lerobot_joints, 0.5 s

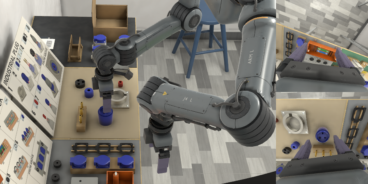R joints -1 0 -26 87 15 -87 11, 392 -95 102, 0 0 -100, 0 100 0, 76. L joints 54 64 -91 122 -68 -31 142, 290 291 213, 0 0 -100, 0 100 0, 94. Torso joints 679. Base. Camera 573 1152 1271, -18 -73 -66, -98 21 3
{"right_j1.pos": -1.1, "right_j2.pos": -0.3, "right_j3.pos": -25.5, "right_j4.pos": 87.5, "right_j5.pos": 14.5, "right_j6.pos": -86.8, "right_j7.pos": 11.1, "right_grip.pos": 81, "left_j1.pos": 53.5, "left_j2.pos": 64.2, "left_j3.pos": -91.0, "left_j4.pos": 122.0, "left_j5.pos": -67.6, "left_j6.pos": -30.7, "left_j7.pos": 141.8, "left_grip.pos": 100, "t1.pos": 679.3, "forward.pos": 0.0, "left.pos": 0.0, "turn_left.pos": 0.0}

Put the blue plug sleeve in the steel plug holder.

{"right_j1.pos": -0.9, "right_j2.pos": -0.9, "right_j3.pos": -25.3, "right_j4.pos": 85.9, "right_j5.pos": 14.3, "right_j6.pos": -85.3, "right_j7.pos": 11.0, "right_grip.pos": 81, "left_j1.pos": 53.6, "left_j2.pos": 64.2, "left_j3.pos": -90.9, "left_j4.pos": 122.0, "left_j5.pos": -67.6, "left_j6.pos": -30.6, "left_j7.pos": 141.7, "left_grip.pos": 100, "t1.pos": 679.3, "forward.pos": -0.1, "left.pos": -0.2, "turn_left.pos": 0.0}
